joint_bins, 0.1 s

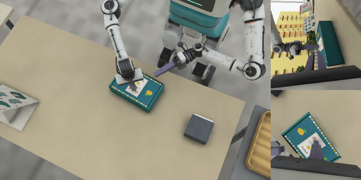R joints 84 20 -90 67 88 -82 4, 567 -110 878, 0 7 -100, 67 -74 -5, 0. L joints 58 33 -112 121 -44 -65 18, 450 -32 909, 82 -55 -14, -16 1 -99, 12. Torso joints 370. Base. Camera 974 245 2275, -27 -23 -94, -48 87 -7

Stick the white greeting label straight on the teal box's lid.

127 132 127 137 127 129 134 0 132 140 127 137 127 132 129 104 129 128 128 128
